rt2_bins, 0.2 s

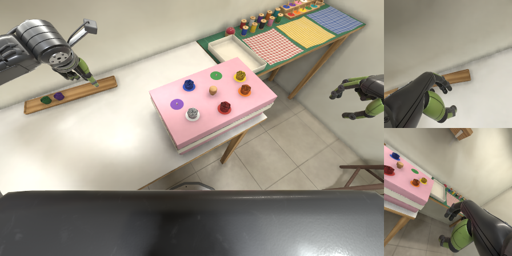R 342 -419 219, 26 1 -96, 93 25 26, 43, tips 15 18 124, 24 76 125, 6 76 125, -10 40 66, -21 39 59. L 485 349 173, 7 -9 -99, -68 -73 2, 36, tips 15 -21 124, 24 -72 125, 6 -73 125, -10 -40 67, -21 -39 60. Base. Head 0 62. Camera 85 0 565, 47 0 -88, 0 -100 0

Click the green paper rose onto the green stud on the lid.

0 128 128 128 128 128 128 140 128 128 128 128 128 128 128 128 128 128 128 128 128 128 128 129 158 122 129 128 146 159 128 128 128 128 128 128 128 128 128 128 128 128 128 128 128 128 128 128 128 128
